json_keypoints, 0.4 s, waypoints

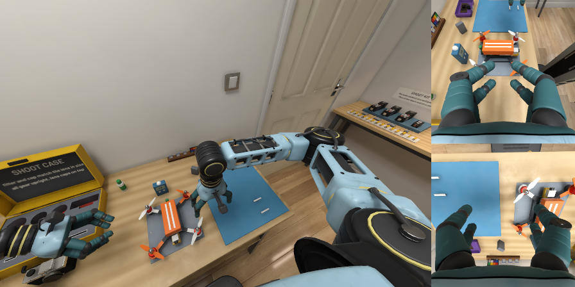R 346 -122 977, 0 0 -100, 2 100 0, 99, tips 19 -58 131, 19 58 131, -19 58 131, -19 -58 131. L 395 193 989, -2 -79 -62, -100 2 0, 26, tips 19 21 131, 19 -21 131, -19 -21 131, -19 21 131. Base. Camera 129 -35 1456, 67 -32 -67, -42 -91 0
{"right": {"points": [345.7, -122.3, 1097.1, 345.1, -181.6, 976.8, 347.0, -62.2, 977.3], "thumb": [18.8, -58.0, 131.0], "index": [18.6, 57.6, 131.4], "middle": [-18.6, 57.8, 131.4], "ring": [-18.6, -58.3, 131.3]}, "left": {"points": [396.4, 287.2, 1063.0, 371.7, 193.4, 988.7, 417.3, 192.5, 988.7], "thumb": [18.6, 20.9, 131.2], "index": [18.6, -20.9, 131.1], "middle": [-18.6, -21.1, 131.4], "ring": [-18.6, 21.1, 131.1]}, "base": [0.0, 0.0, 0.000]}

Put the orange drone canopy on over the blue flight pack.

{"done": true}
